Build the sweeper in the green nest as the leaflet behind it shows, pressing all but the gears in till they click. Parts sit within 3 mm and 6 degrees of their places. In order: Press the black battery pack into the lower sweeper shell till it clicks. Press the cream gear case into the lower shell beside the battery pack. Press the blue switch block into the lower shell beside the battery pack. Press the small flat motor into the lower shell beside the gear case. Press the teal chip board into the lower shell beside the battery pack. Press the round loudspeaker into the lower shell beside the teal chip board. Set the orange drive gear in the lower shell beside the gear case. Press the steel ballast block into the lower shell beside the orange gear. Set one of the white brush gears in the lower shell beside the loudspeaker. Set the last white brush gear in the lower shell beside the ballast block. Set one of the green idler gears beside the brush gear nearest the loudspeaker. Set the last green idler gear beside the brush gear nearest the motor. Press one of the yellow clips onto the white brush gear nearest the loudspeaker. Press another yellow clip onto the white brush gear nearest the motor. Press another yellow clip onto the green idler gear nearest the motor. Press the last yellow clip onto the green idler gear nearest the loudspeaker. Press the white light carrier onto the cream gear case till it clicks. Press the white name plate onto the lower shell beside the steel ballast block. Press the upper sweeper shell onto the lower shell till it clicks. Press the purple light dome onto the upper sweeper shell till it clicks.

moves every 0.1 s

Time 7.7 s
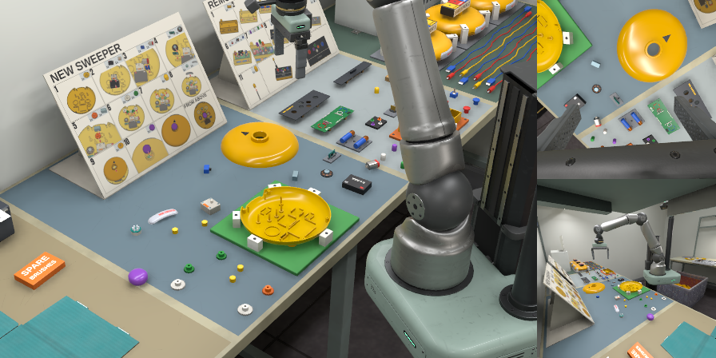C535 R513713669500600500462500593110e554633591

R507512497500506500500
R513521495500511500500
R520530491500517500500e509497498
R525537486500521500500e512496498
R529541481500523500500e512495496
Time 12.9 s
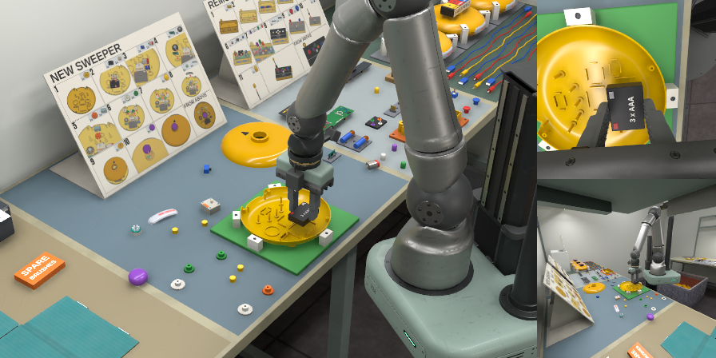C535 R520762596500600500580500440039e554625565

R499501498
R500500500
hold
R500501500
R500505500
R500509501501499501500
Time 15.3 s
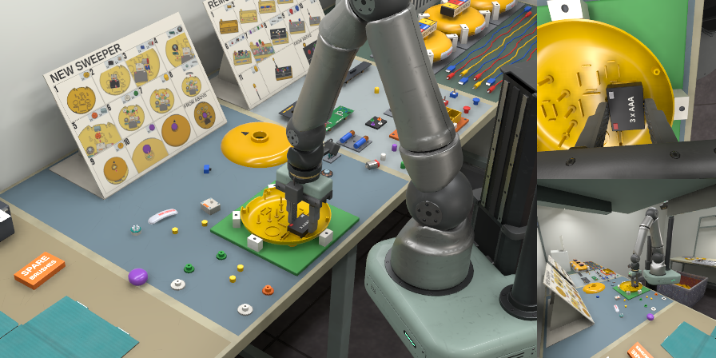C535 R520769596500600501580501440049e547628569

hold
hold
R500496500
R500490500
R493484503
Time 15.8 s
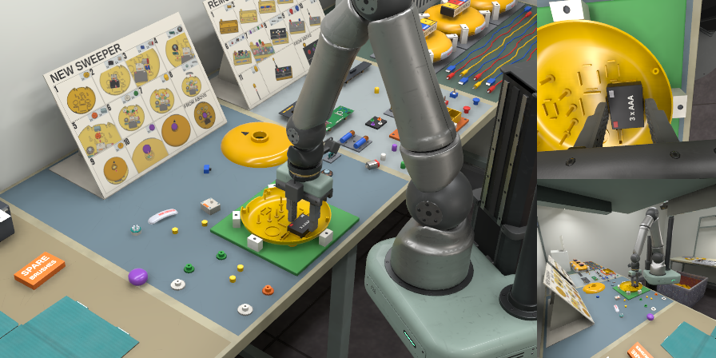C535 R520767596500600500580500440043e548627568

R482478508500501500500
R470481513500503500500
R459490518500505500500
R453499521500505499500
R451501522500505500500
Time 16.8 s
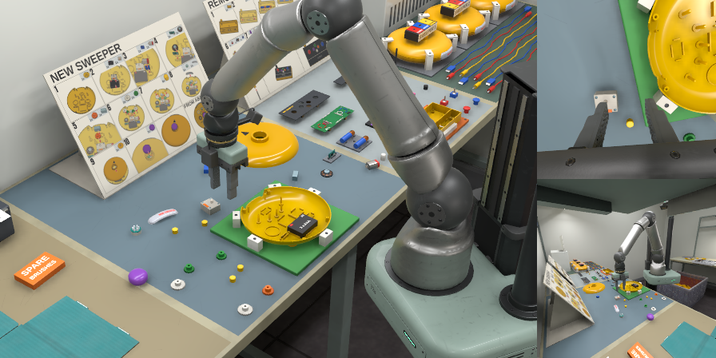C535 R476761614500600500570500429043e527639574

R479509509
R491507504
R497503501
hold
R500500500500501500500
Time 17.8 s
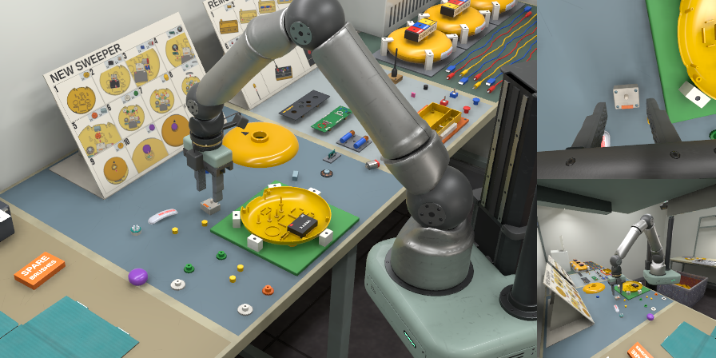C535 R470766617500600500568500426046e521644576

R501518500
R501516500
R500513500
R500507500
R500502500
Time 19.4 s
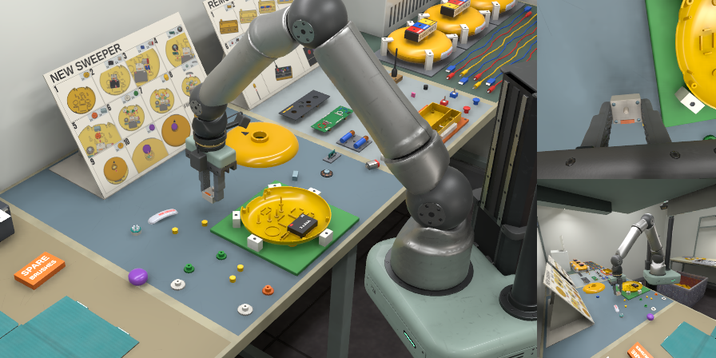C535 R473763616500600500574500433033e523643576

R523482492500473500500
R526493490500467500500
R528498489500465499500
R528500489500465499500
R529500489500466499500
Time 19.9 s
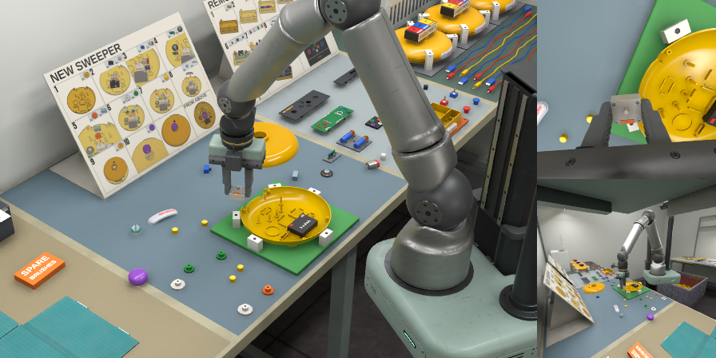C535 R488760611500600501599500490033e536634575

R529500489499465500500e524490503
R528500489499465500500e524491503
R528500490500466499500e521491500
R528500489500466499500
R528501489500465500500
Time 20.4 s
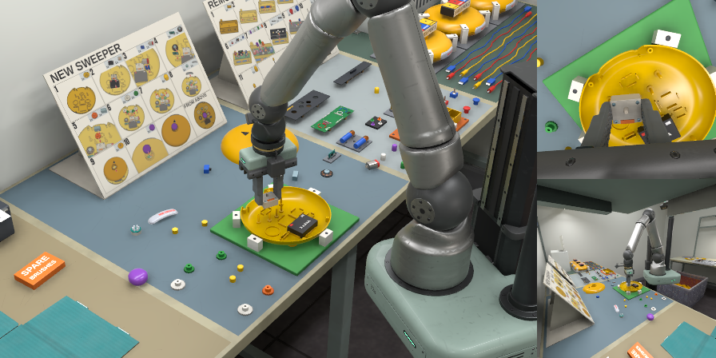C535 R502760606500600500588500548033e548629576

R528504489500465500500
R523507491500472500500
R514511495500483499500
R506510498500492499500
R502505499
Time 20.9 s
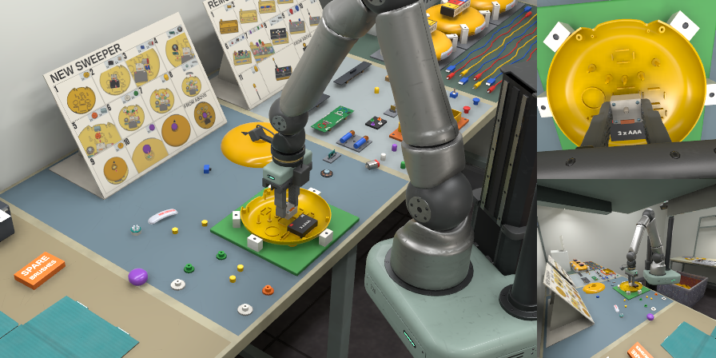C535 R512764602500600500560500580033e552628576

hold
R500500500500500500500
hold
R500501500
R500505501
R500509501
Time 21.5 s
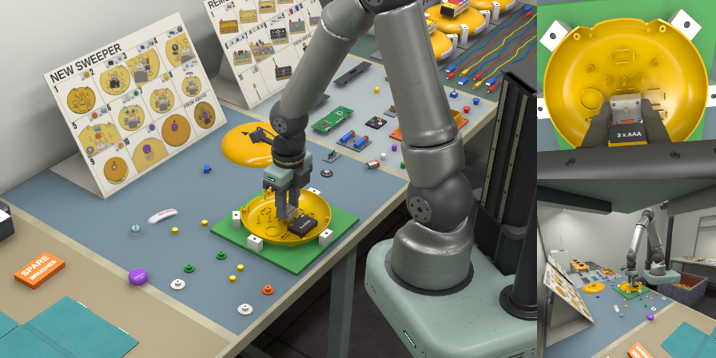C535 R512766602500600500560500580033e551628577

R499510500
R499510500500500501500
R500510500
R500509500
R500511500
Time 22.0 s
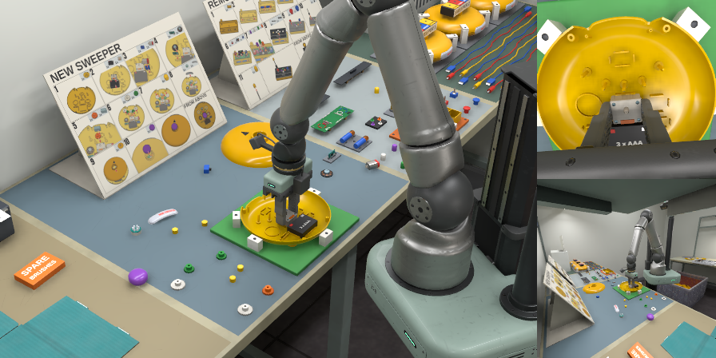C535 R512769602500600500560500580033e548630580

R500512500
R500512500
R500510500
R500508500
R500505500
R500503500
R500501500
hold
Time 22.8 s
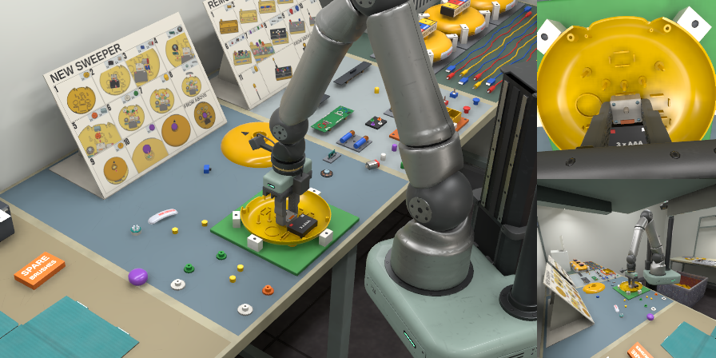C535 R512769602500600500560500580033e548630580

hold
R500501500500500500510
R500501500500500500504
hold
hold
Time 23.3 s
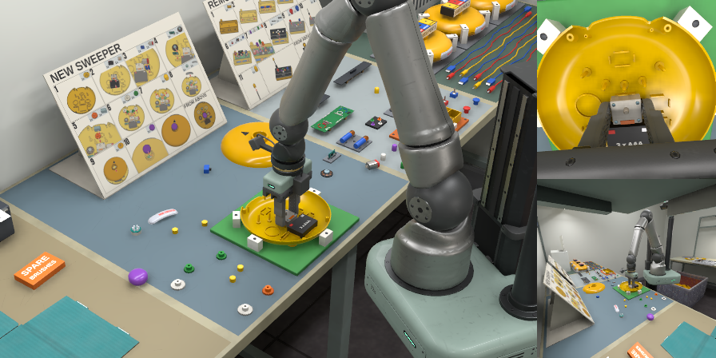C535 R512769602500600500560500580037e548631580

R500496500
R500490500
R496483505500498501500
R487476515501495502500
R478480526502491503500
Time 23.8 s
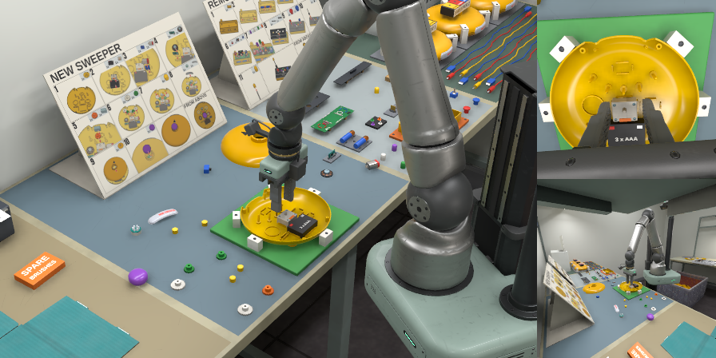C535 R508761607498600501555500583037e552628577

R470490535503487504500
R465498541503485505500
R464500542503484505500
R464501542503484506500e494517533
R464501542502484506500
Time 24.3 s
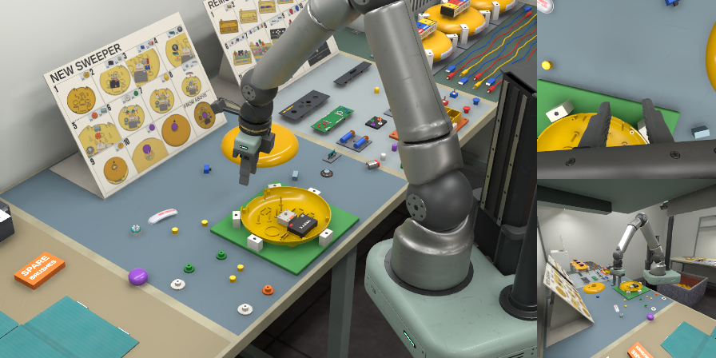C535 R489760628487599504529500596037e548635590

R464500542502484506500
R463500541502484507500
R465500540501485507500
R468501539501486506500
R474503530501489504500
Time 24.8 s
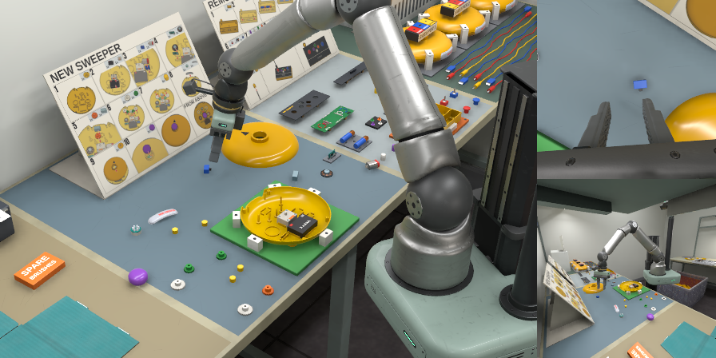C535 R469760650476597500500500600037e545648609

R483504519500493503500
R491504510500496502500
hold
hold
hold
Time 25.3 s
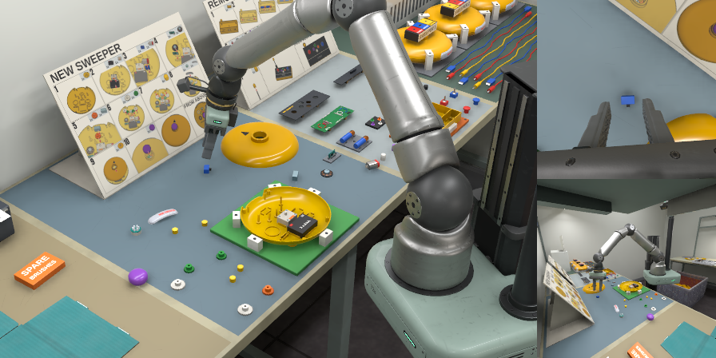C535 R466761653474597499495500600037e544653614

hold
R500503500500500507495
R500507500500501515500
R502512501499502523500
R501514500499502529500
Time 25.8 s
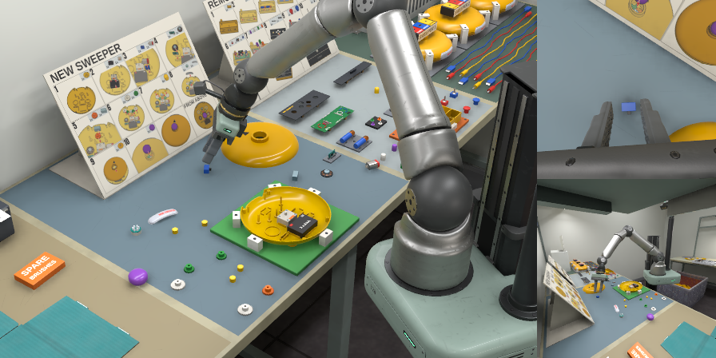C535 R466764653455589498497500600032e554656620

R502515501500503527500
R501515501501502522500
R499515500501501513500
R500513501
R499508499
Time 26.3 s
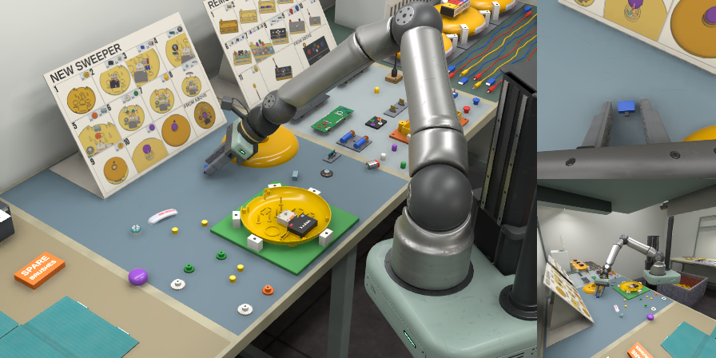C535 R466773654429571500500499600032e576674636

hold
hold
hold
R500500500499500500468
hold
R500500500500500500500
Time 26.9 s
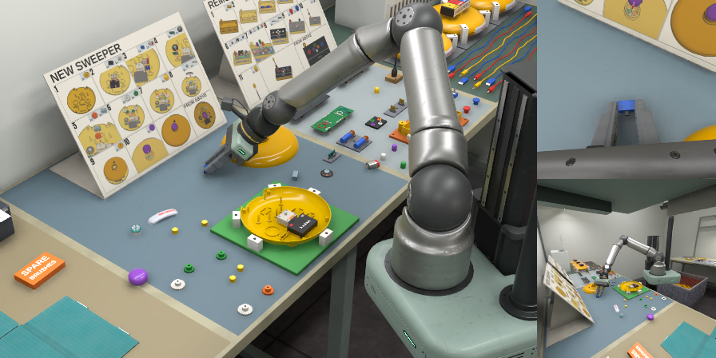C535 R466773654429571500500500600019e576674636

hold
R500497500
R500491500
R500487499500498493500
R500485499500496481500
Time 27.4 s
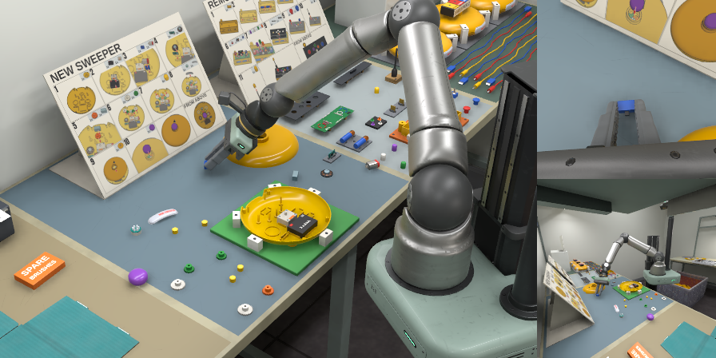C535 R466769654435576498498500600019e573670634

R499488500500495472500
R499492500501494467500e428470460
R499497501503494466500
R500499501504494466500
R500499500504493465500
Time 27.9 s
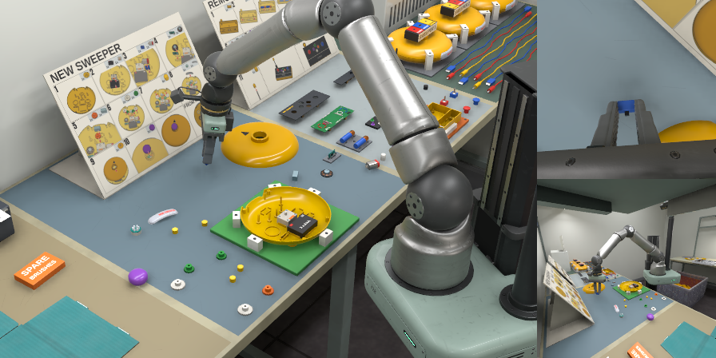C535 R466766653490599498486500599019e539657614

R500500500505493465500
R500501500506494466500
R500501500507494466500
R500502500508493466500
R499503500509493466500
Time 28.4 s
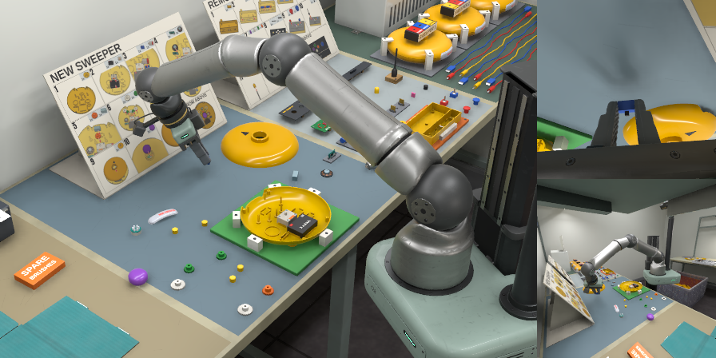C535 R466766654544589511475500597019e510676604

R499508500508495472500
R500516499505497482500
R501517500502498491500
R501512500
R500507500
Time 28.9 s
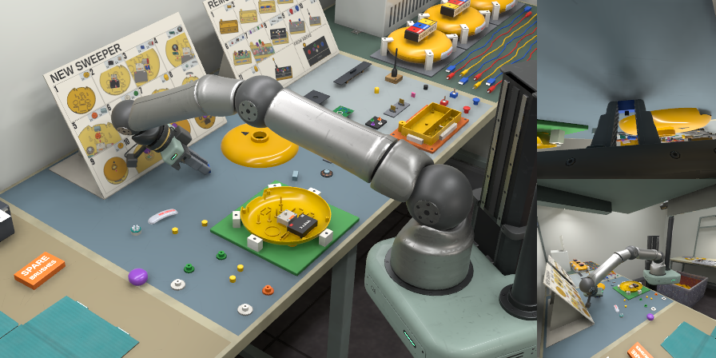C535 R466772653567571522469500595019e499696599

R500503500
hold
hold
R500501500500500500513
hold
R500500500
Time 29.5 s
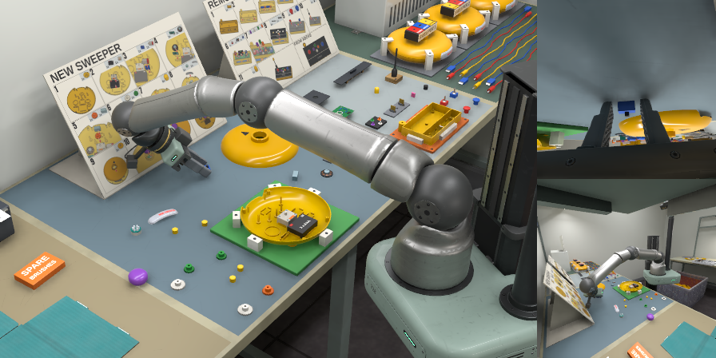C535 R466773653567571522469500595032e499697599

hold
R500496500
R500490500
R500483500500505502500
R500479500499513507500
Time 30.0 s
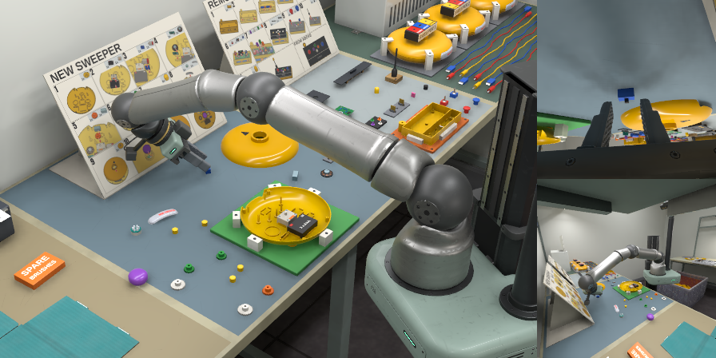C535 R465768653566573518475499597032e499694599

R501482500498522511500
R502490500499528514500
R500496500500531515500
R500497500502532516500
R500499501504532516500e526472516
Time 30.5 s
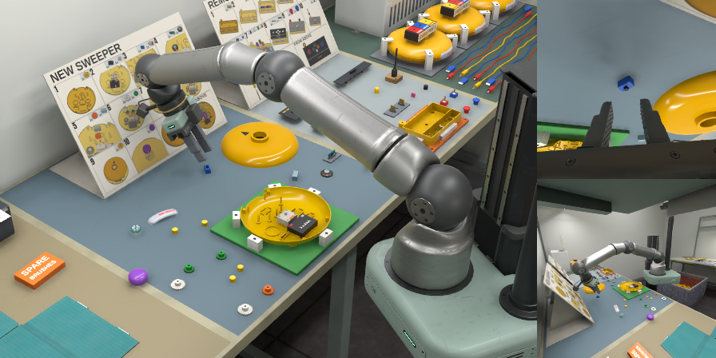C535 R466764653548587489524499597032e508687608

R500499500506531515500
R500500500508531514500
R500500500509532513500
R501500501511532512500
R501500500512532510500
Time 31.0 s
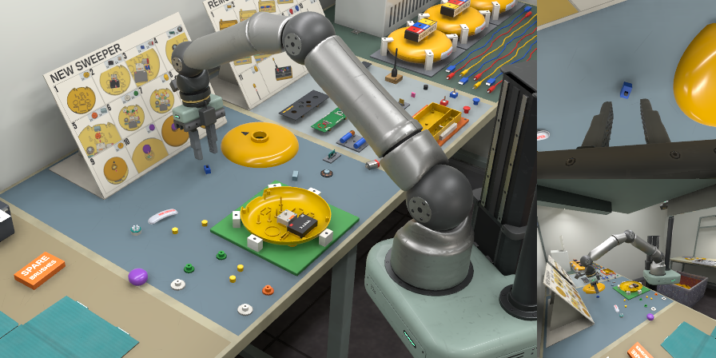C535 R466764654511599487579500561032e521668610

R500499499512530508500
R500500500512527506500
R500500501509519504500
R500499501504508502500
hold
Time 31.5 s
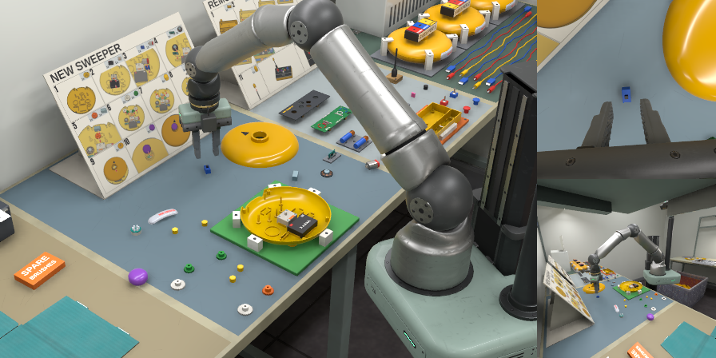C535 R466763654500600500595500530032e523657602

R500500500
hold
hold
R500505500500500500492
R500511500
R500516499
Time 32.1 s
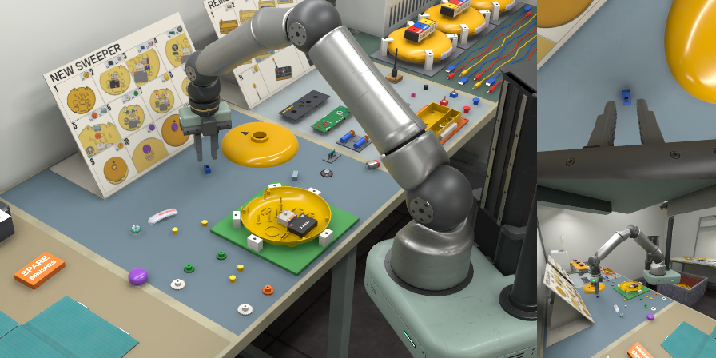C535 R466767654500600500595500531024e523658602

R500518499
R500517500
R500513500
R500507500
hold
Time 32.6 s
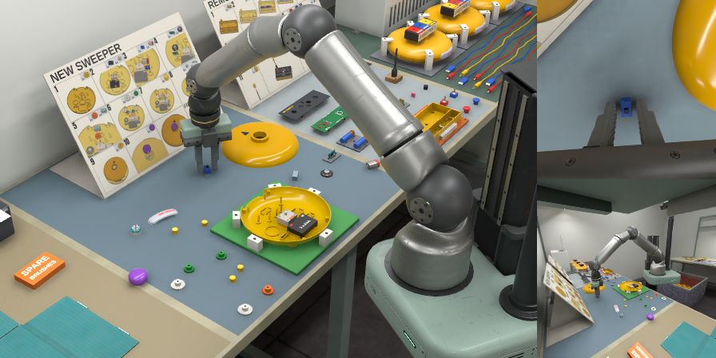C535 R466773653500600500595500531024e521662604

hold
hold
R500499500501500500476
hold
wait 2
R500497500
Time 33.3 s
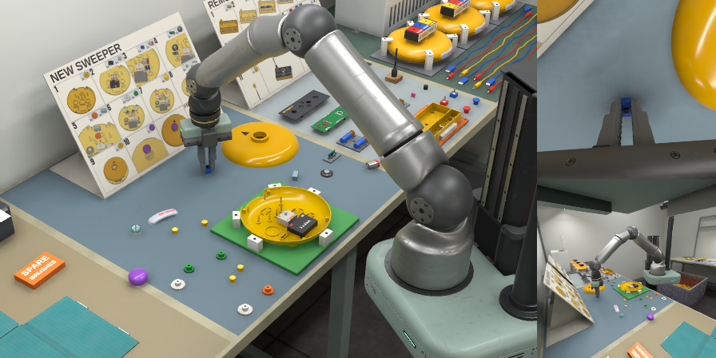C535 R466773654500600501595500531011e521662604

R500490500
R503480497500501500500
R507469493500504500500e513479491
R517470485499509500500
R531482475499514500500
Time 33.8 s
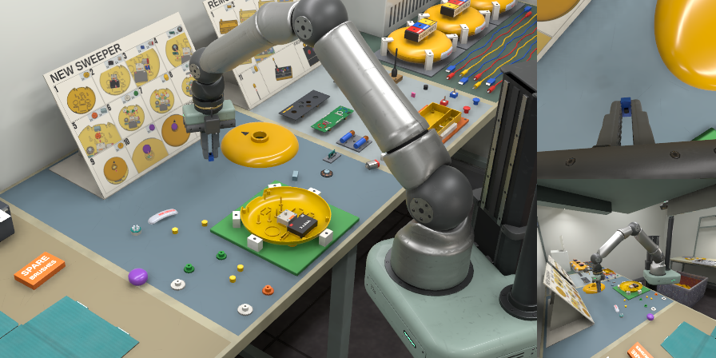C535 R468763651499600501596500526011e526653599

R540493467500518500500
R541498464500520499500
R541500465500520499500
R542501466499520500500
R542500465499520500500
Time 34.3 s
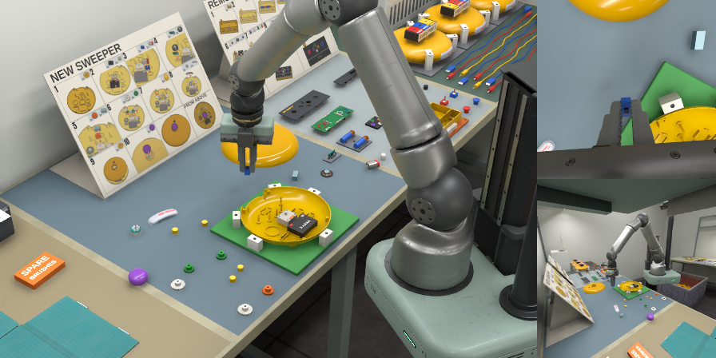C535 R493760632499600500599501487011e537637585

R541500465500520499500
R541500465500520499500
R541500465500520500500
R540502467500519500500
R536505469499517500500
